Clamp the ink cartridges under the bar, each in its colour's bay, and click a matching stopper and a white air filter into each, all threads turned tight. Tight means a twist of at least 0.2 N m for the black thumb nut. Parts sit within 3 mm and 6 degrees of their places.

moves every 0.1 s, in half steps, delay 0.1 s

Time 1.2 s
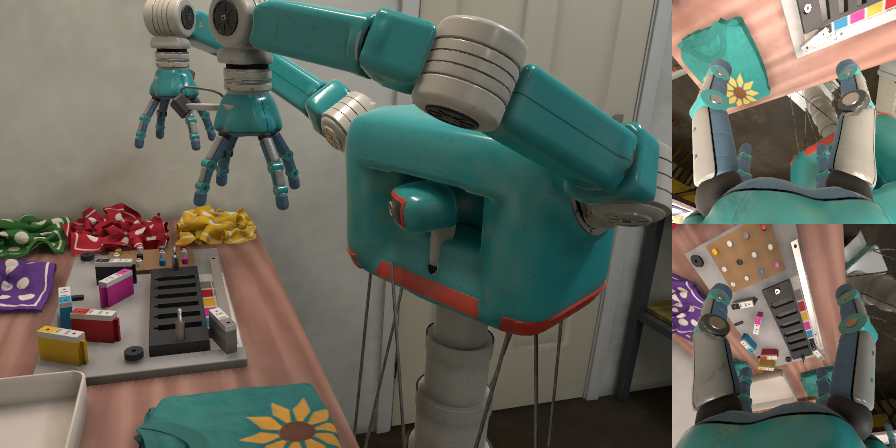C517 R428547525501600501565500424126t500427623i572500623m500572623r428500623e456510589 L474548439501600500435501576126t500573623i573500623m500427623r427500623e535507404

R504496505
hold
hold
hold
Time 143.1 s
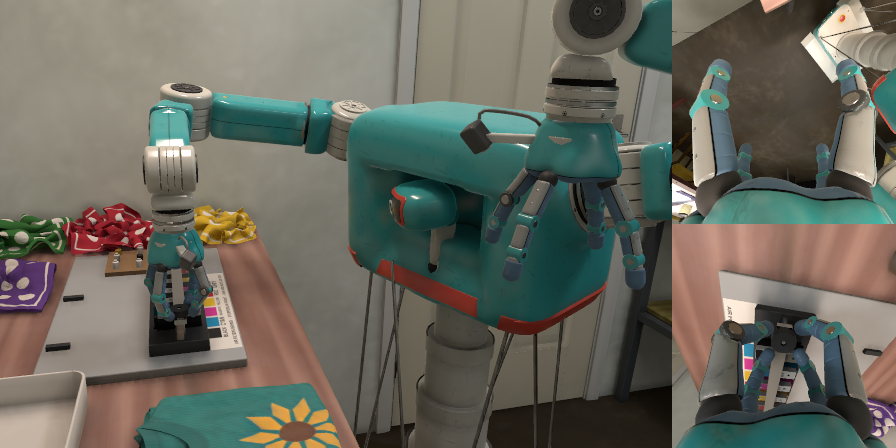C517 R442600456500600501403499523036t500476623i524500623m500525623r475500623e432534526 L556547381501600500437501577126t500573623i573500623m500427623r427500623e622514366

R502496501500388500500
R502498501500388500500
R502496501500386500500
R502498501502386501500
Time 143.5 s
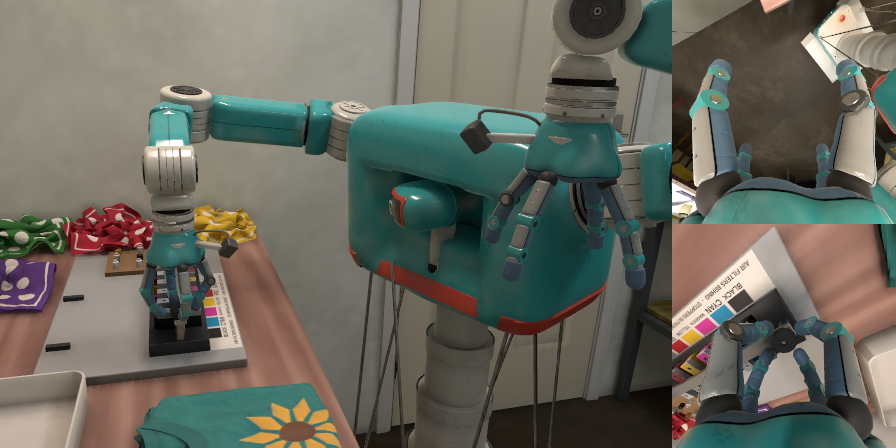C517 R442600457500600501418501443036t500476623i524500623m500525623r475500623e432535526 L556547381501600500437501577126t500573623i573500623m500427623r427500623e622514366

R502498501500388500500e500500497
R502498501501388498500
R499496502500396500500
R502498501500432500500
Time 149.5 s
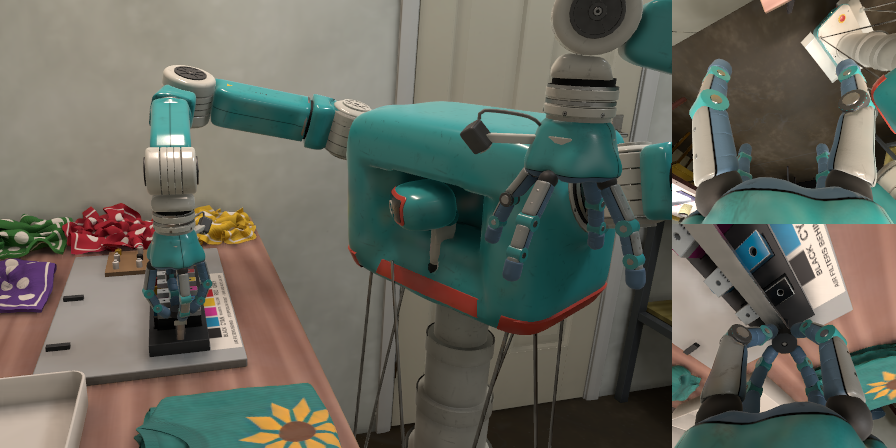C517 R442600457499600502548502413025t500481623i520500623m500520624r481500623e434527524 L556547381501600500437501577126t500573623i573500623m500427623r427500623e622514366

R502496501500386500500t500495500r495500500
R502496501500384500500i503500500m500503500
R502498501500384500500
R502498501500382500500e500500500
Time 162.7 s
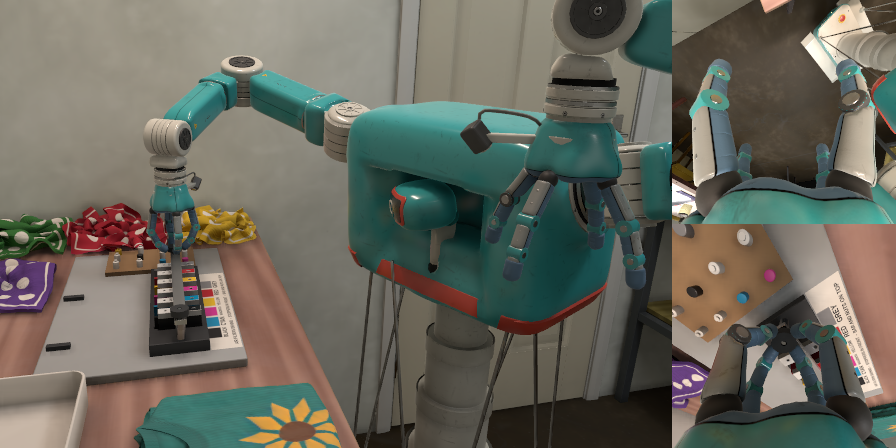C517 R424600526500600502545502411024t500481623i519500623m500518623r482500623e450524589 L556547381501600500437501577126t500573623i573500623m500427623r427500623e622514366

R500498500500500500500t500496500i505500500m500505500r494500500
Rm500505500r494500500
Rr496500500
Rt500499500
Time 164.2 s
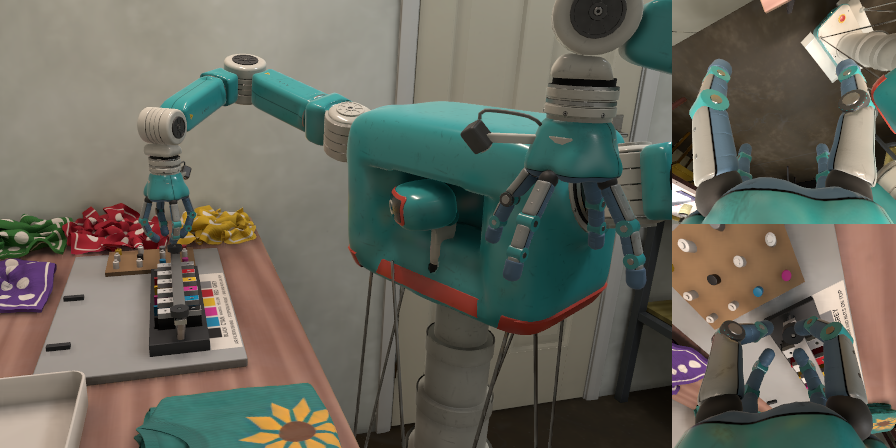C517 R420594528500600502560502420036t500475623i524500623m500524623r475500623e451523590 L556547381501600500437501577126t500573623i573500623m500427623r427500623e622514366

R464498523502458501500
R474498516499476502500
R487498508499490502500
hold
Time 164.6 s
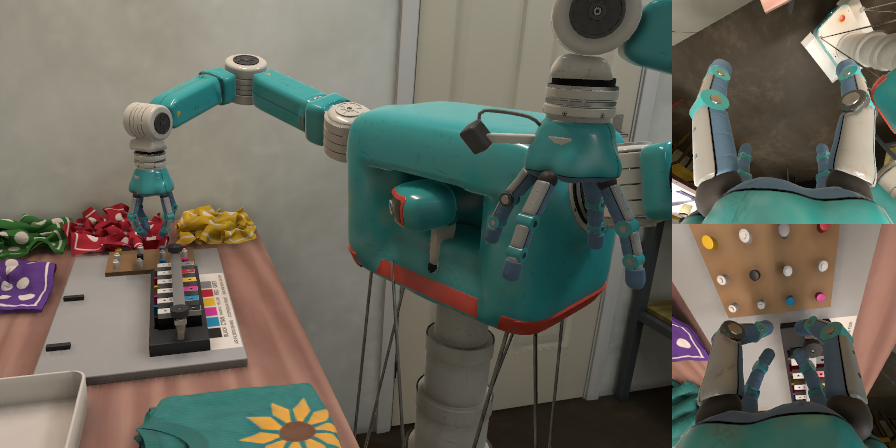C517 R412594533499600502582502442036t500475623i524500623m500524623r475500623e451523590 L556547381501600500437501577126t500573623i573500623m500427623r427500623e622514366

hold
R503498500500500500500i501500500
Rt500493503i510500503m500507503r489500503
R502496501t500477505i533500504m500523505r465500503
Rt500466502i554500496m500538502r443500494
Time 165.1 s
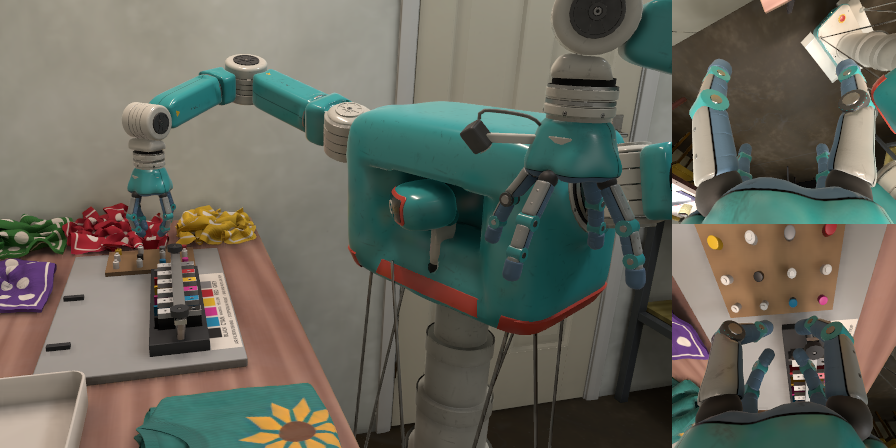C517 R411594533499600502582502443039t500474624i527500624m500526624r473500624e451523590 L556547381501600500437501577126t500573623i573500623m500427623r427500623e622514366

Rt500463497i558500484m500540497r443500484
R500498500t500475496i540500482
Rt500485496r482500488
Rt500494498i508500493r492500493
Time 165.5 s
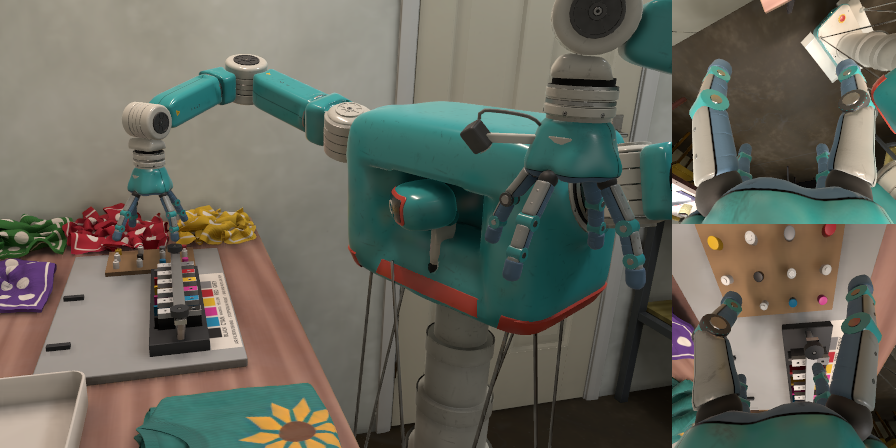C517 R411594534499600502582502443120t500433625i587500616m500567625r412500615e452523590 L556547381501600500437501577126t500573623i573500623m500427623r427500623e622514366

Ri505500496
Rt500499500r497500498
R500496503500498500500t500505501m500496500
R497492505500490500500t500514500m500488500
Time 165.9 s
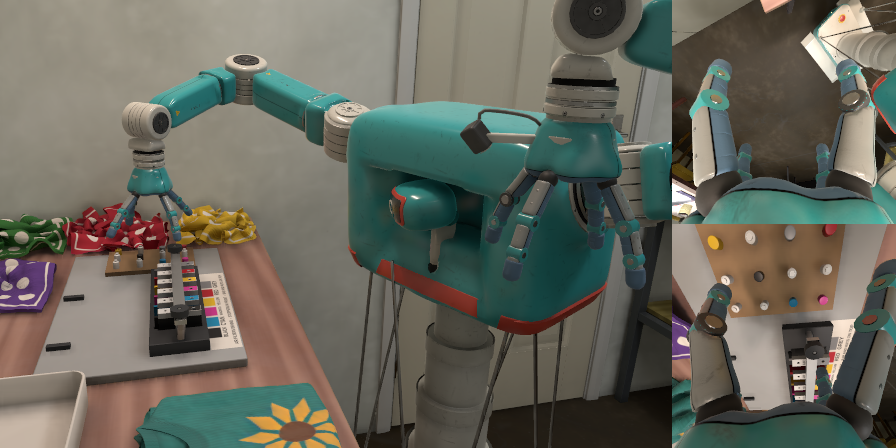C517 R411594533499600502582502443126t500427623i596500608m500572623r404500609e451523590 L556547381501600500437501577126t500573623i573500623m500427623r427500623e622514366

R490488510500480500500t500512500m500488500
R486488517502456501500t500509499m500489499
R483492520502434501500t500506500m500489500
R483494520500420500500t500505500m500489500
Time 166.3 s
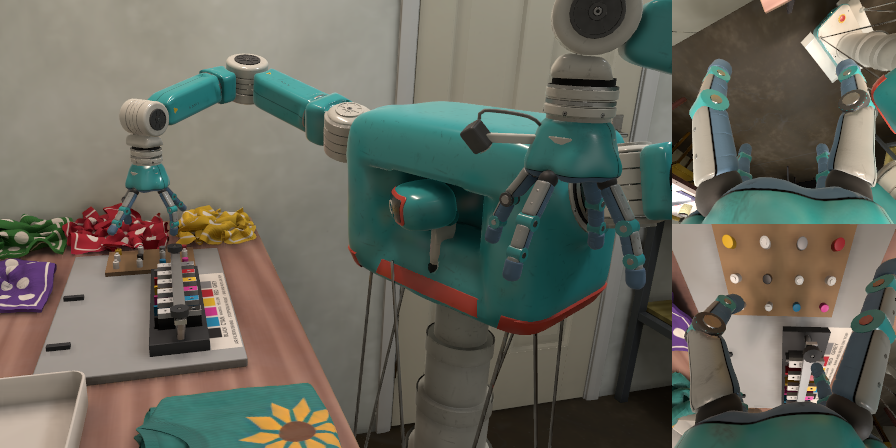C517 R409592536498600502591502459105t500441623i597500608m500559623r403500608e452523591 L556547381501600500437501577126t500573623i573500623m500427623r427500623e622514366

R483496520500414500500t500505500m500488500
R483498520502414501500t500506500m500488500
R482500519502414501500t500508500m500488500
R483504520500414500500t500508500m500488500
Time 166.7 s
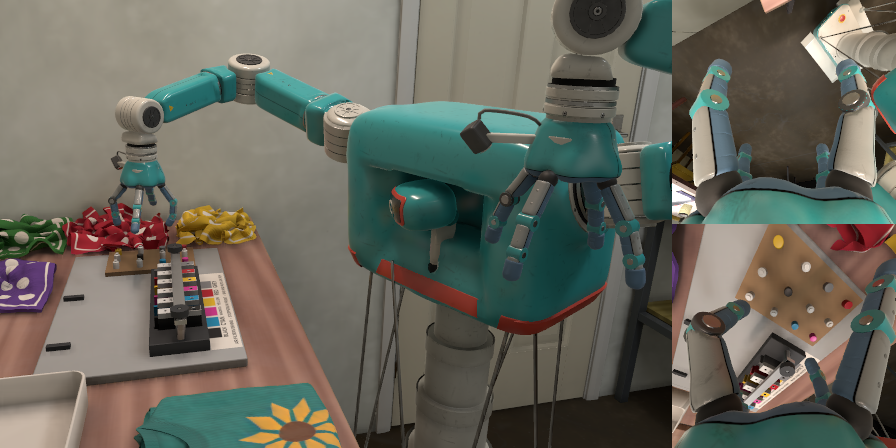C517 R406592540498600502598502519084t500448623i597500608m500545623r404500608e453523592 L556547381501600500437501577126t500573623i573500623m500427623r427500623e622514366

R484510518500414500500t500508500m500488500
R487514515502412501500t500508500m500488500
R489518512502412501500t500511500m500487500
R490520510500412500500t500512500m500487500
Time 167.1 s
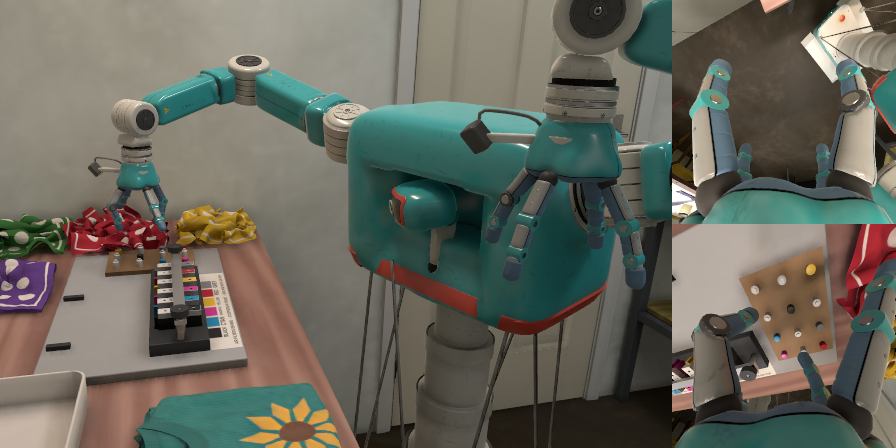C517 R402594543498600501567500574060t500458623i597500608m500531623r404500608e453524592 L556547381501600500437501577126t500573623i573500623m500427623r427500623e622514366

R493522510500414500500t500512500m500492500
R495522507501414498500t500513500m500494500e495500494
R498522503501414498500t500513500m500496500
R499524502500416500500t500502499m500495498
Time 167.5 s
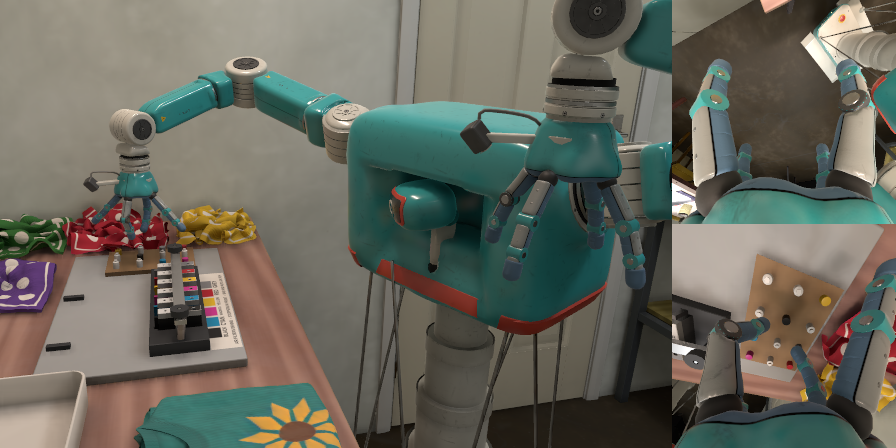C517 R400599546500600501509499600034t500473623i597500608m500520624r404500608e452525591 L556547381501600500437501577126t500573623i573500623m500427623r427500623e622514366

R499526504500424500500t500506497i498500501m500487495r502500501
R500524503500446500500t500503499i499500500m500497499r501500500
R500522500500472500500t500509497i498500501m500491496r501500501
R502514501500488500500t500513495i496500503m500486492r504500503
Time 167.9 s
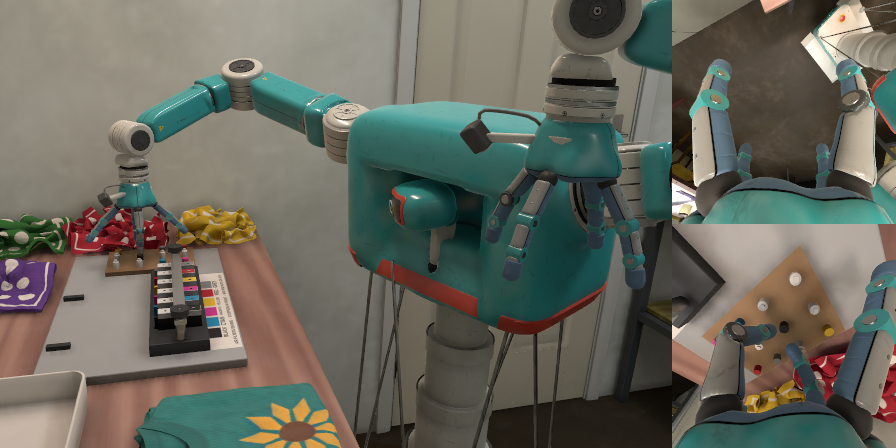C517 R400605546500600500457500590017t500481622i595500610m500511621r406500610e450526590 L556547381501600500437501577126t500573623i573500623m500427623r427500623e622514366

R502502501500496500500t500499502i502500499m500506502r499500499
Rt500496504
R500496500
R500498500t500498501
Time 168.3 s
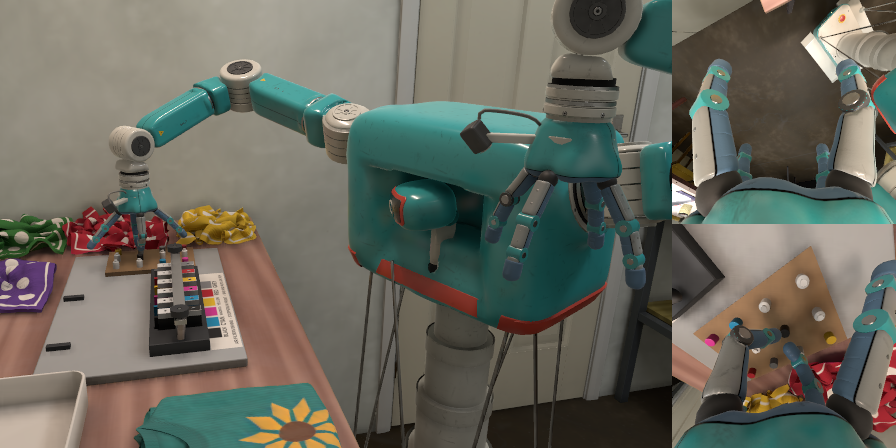C517 R400607546501600501452500588013t500485622i596500609m500511621r405500610e450527590 L556547381501600500437501577126t500573623i573500623m500427623r427500623e622514366

R499508502
R500516503
R502520501
R502518501
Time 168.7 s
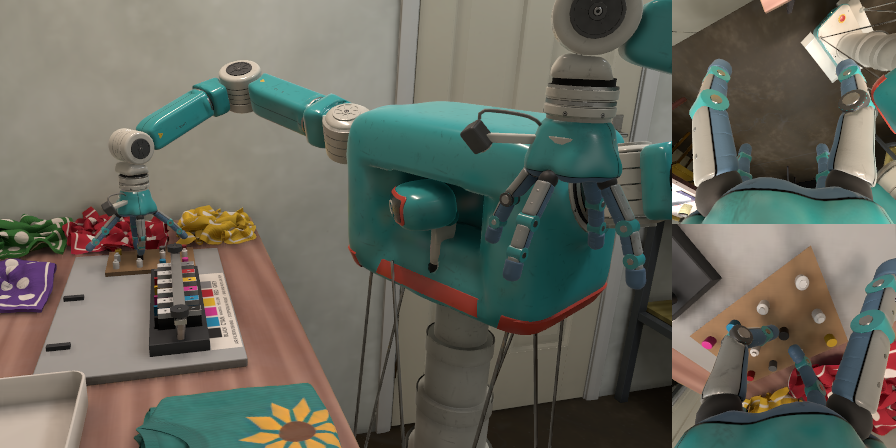C517 R400609546501600501452500588020t500483623i597500608m500516623r404500608e449527590 L556547381501600500437501577126t500573623i573500623m500427623r427500623e622514366

R502510501
hold
hold
hold
R500498500500496500500t500505500m500496500
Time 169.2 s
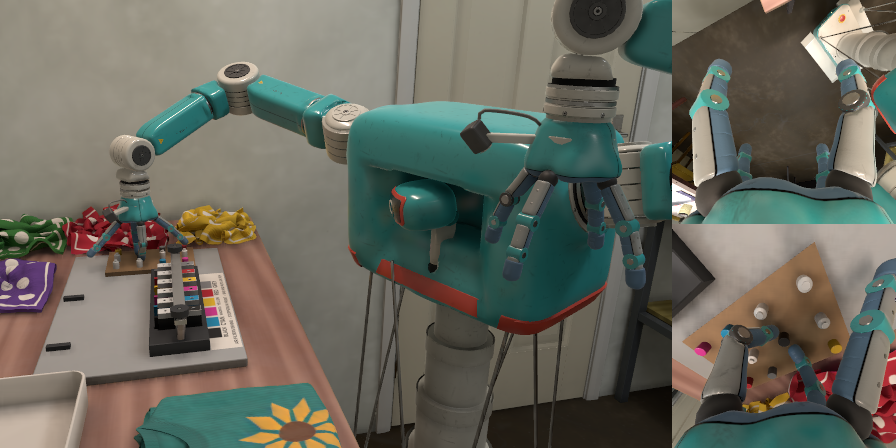C517 R400612546501600501452500588020t500483623i597500608m500517623r404500608e449528589 L556547381501600500437501577126t500573623i573500623m500427623r427500623e622514366

R500498500500494500500
Rt500505500m500496500
R502498501500498500500t500505500m500496500
Rt500505500m500496500
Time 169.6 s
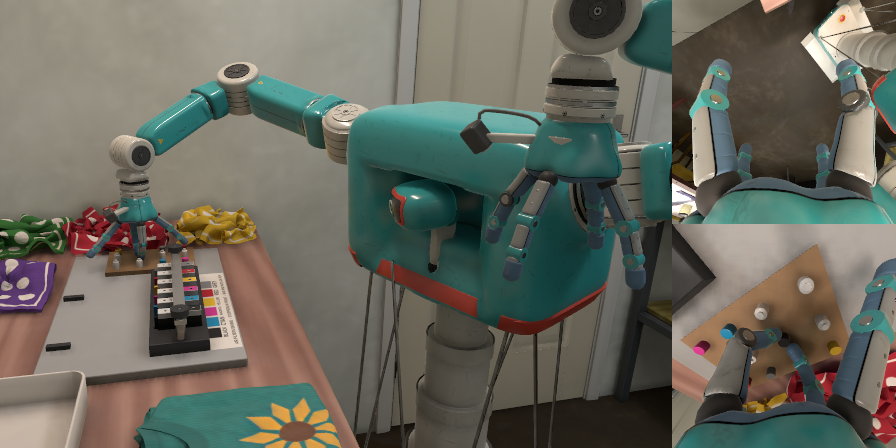C517 R400612546501600501450500587012t500488623i597500608m500513623r404500608e449528589 L556547381501600500437501577126t500573623i573500623m500427623r427500623e622514366

Rt500503498m500495498
Rt500511493i498500502m500483490r502500502
Rt500518487i495500504m500473480r504500503
Rt500520485i493500505m500471477r505500504
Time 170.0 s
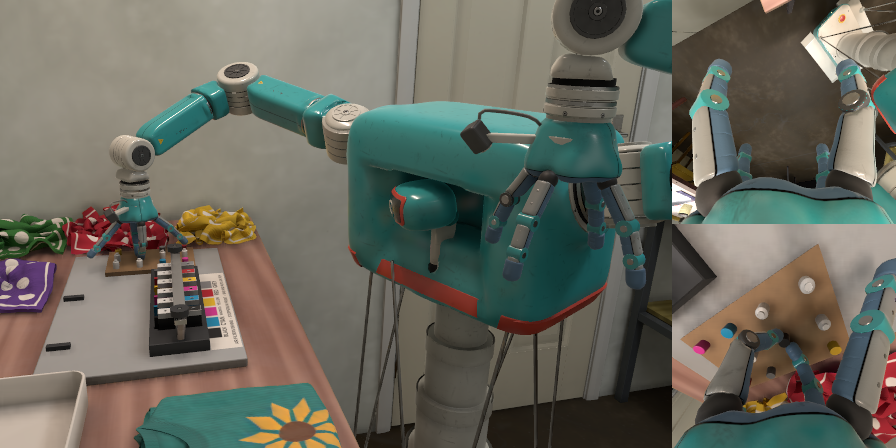C517 R400612546501600501449500586008t500490623i596500609m500512623r404500609e449528589 L556547381501600500437501577126t500573623i573500623m500427623r427500623e622514366

Rt500520486i495500504m500471478r505500504
R500488500i495500504r505500504
R500472500i494500504r505500504
R502450497r506500504
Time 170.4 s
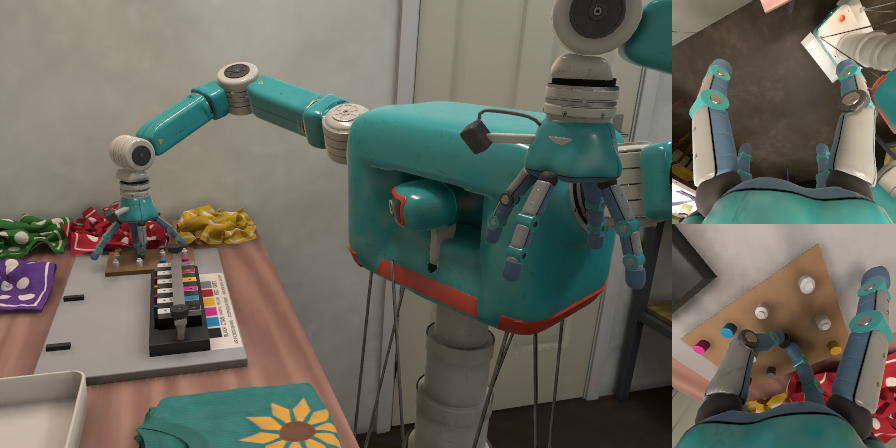C517 R400611546501600501449500586006t500491622i590500614m500511622r410500613e449528589 L556547381501600500437501577126t500573623i573500623m500427623r427500623e622514366

R506428492i494500504r506500504
R518426471i494500503r506500503
R537446441i494500503r506500503
R551470418t500519487r506500503
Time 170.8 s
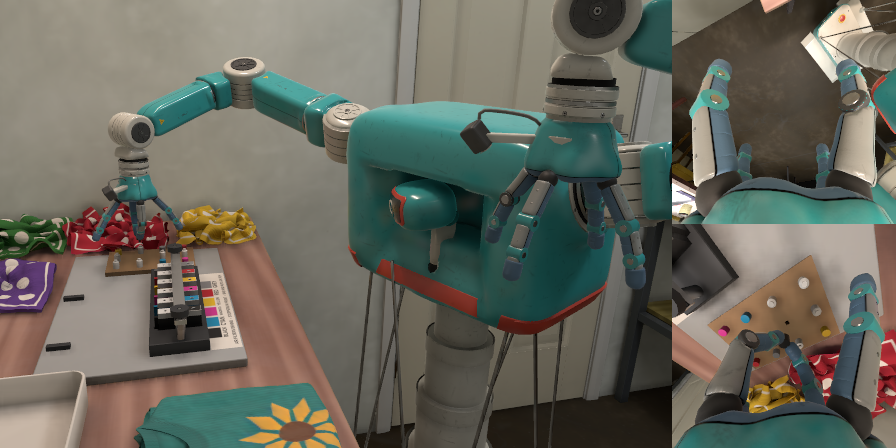C517 R402599543501600501449500586006t500491622i582500619m500511622r417500618e451525591 L556547381501600500437501577126t500573623i573500623m500427623r427500623e622514366

R557488406i496500502
R561496401r504500502e466502454
R562498399
R562496399
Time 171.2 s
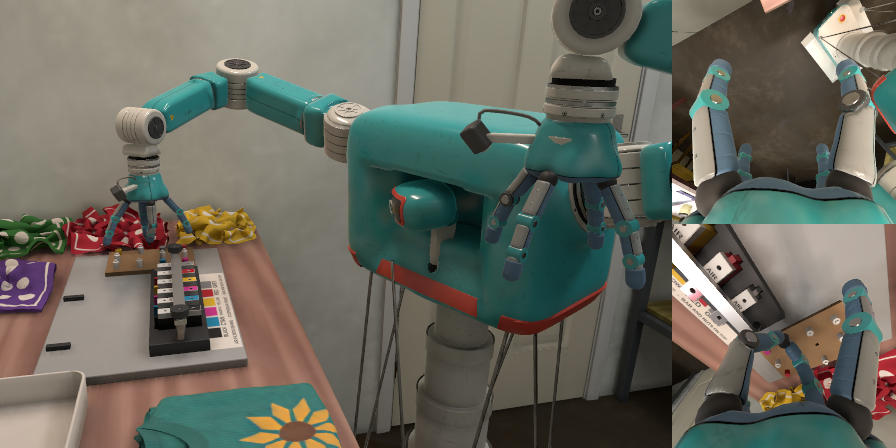C517 R413595523500600501450499586006t500491622i577500621m500511622r422500621e446525584 L556547381501600500437501577126t500573623i573500623m500427623r427500623e622514366

R561498401
R558498401
R559498402
R561498401
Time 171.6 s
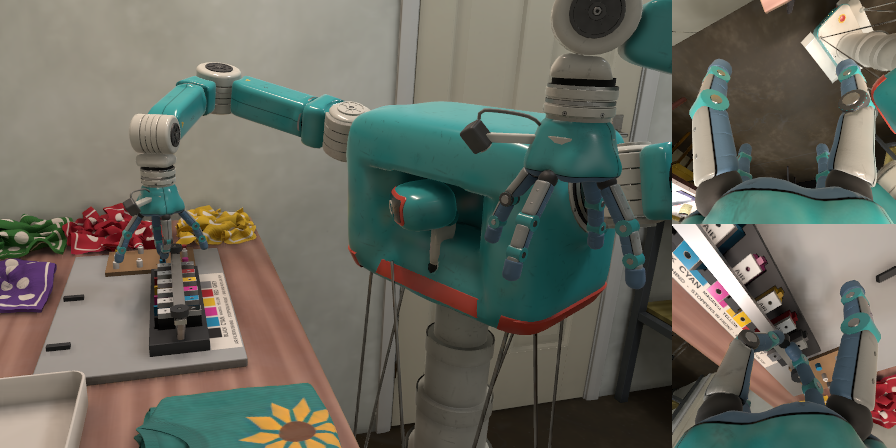C517 R426595501500600501450499586006t500491622i576500622m500511622r424500621e438527570 L556547381501600500437501577126t500573623i573500623m500427623r427500623e622514366

R561498401e474508405
R558498404e482502401
R558500408
R546508428
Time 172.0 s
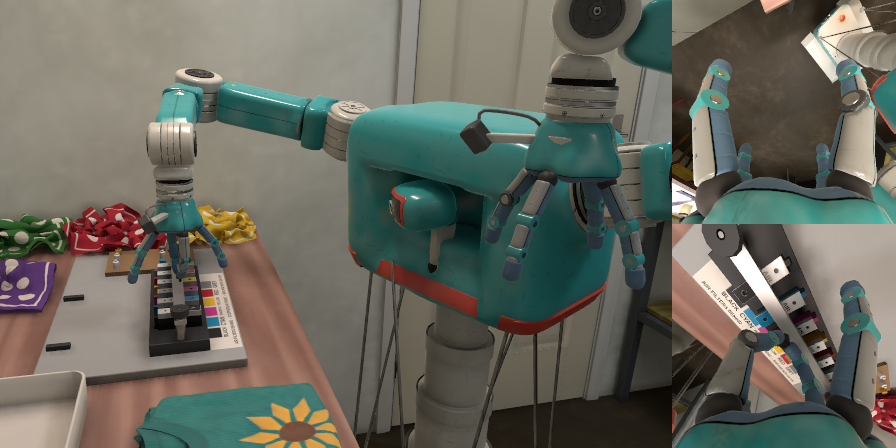C517 R438595479500600501450499586006t500491622i576500622m500511622r424500621e432529550 L556547381501600500437501577126t500573623i573500623m500427623r427500623e622514366

R528520456
R513520482
hold
R500500500
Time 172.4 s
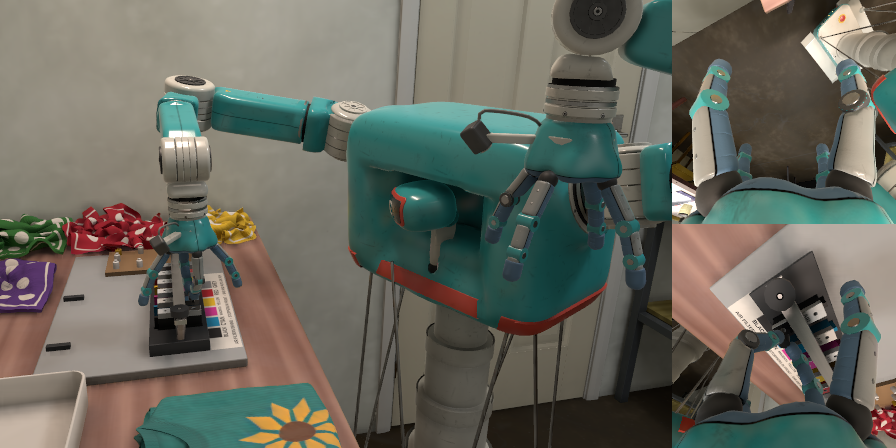C517 R445599468500600501450499586006t500491622i576500622m500511622r424500621e431532537 L556547381501600500437501577126t500573623i573500623m500427623r427500623e622514366

hold
R502498501
hold
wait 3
R503502502
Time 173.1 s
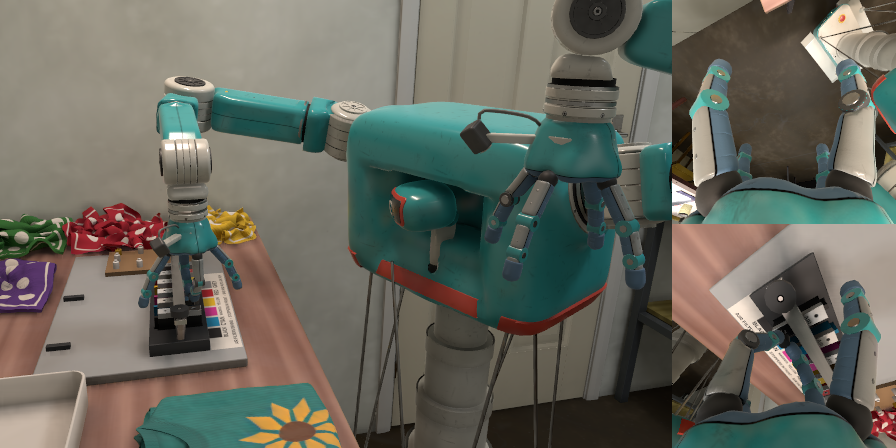C517 R445599468500600500450499586006t500491622i576500622m500511622r424500621e431532537 L556547381501600500437501577126t500573623i573500623m500427623r427500623e622514366

R503506502
R502510501
R501508498
R500504500
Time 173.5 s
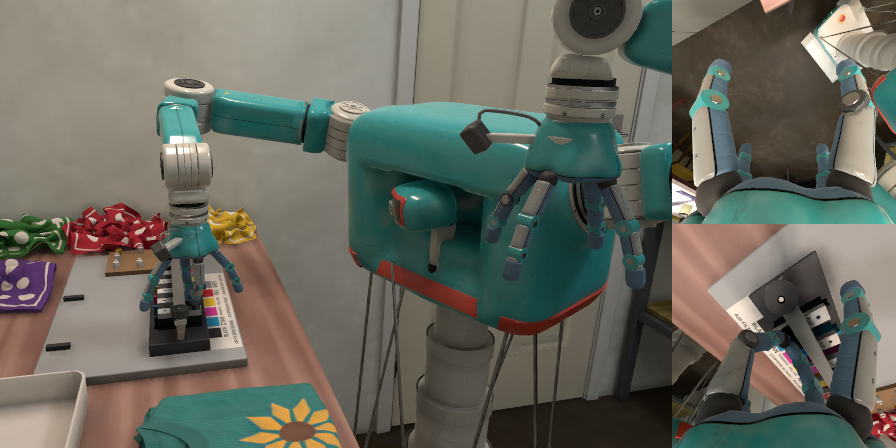C517 R445601468500600501450499586006t500491622i576500622m500511622r424500621e431533537 L556547381501600500437501577126t500573623i573500623m500427623r427500623e622514366

R502500501
hold
hold
R500502500t500522484m500467472
